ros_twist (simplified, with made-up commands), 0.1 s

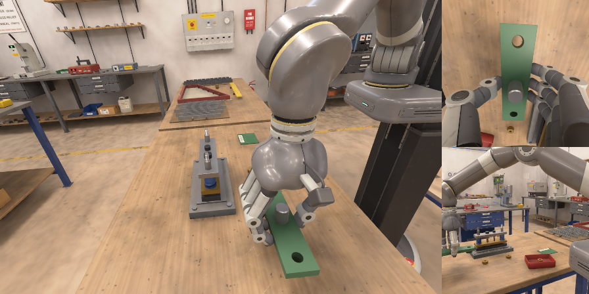R 519 533 954, 0 0 -100, 99 15 0, 44, tips 0 -34 175, 30 33 178, 0 33 178, -30 33 178. Camera 591 803 1261, 10 -87 -48, -99 -8 -7

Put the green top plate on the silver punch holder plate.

twist: {linear: {x: 0.075, y: -0.108, z: 0.173}, angular: {x: 0.00, y: 0.00, z: 0.00}}
gripper: {position: 0.029}
thumb: {thumb_x: 0.000, thumb_y: 0.000, thumb_z: 0.000}
index: {index_x: 0.000, index_y: 0.000, index_z: 0.000}
middle: {middle_x: 0.000, middle_y: 0.000, middle_z: 0.000}
ring: {ring_x: 0.000, ring_y: 0.000, ring_z: 0.000}
